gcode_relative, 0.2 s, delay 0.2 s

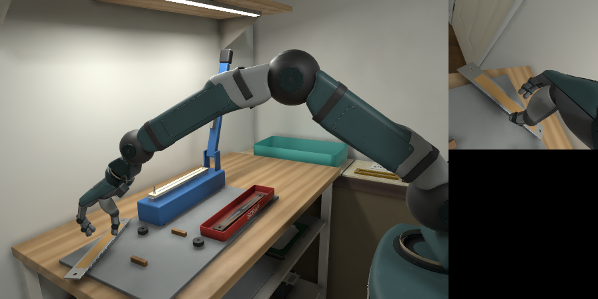R 733 220 58, 4 -8 -100, 91 41 1, 45, tips 15 17 125, 24 77 126, 7 77 126. Base. Camera 100 649 435, 52 -81 -26, -85 -53 -4

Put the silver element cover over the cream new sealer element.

G91 G1 X0.1 Y-0.3 Z0.1 A-0.2 B0.3 C0.0 S45.6
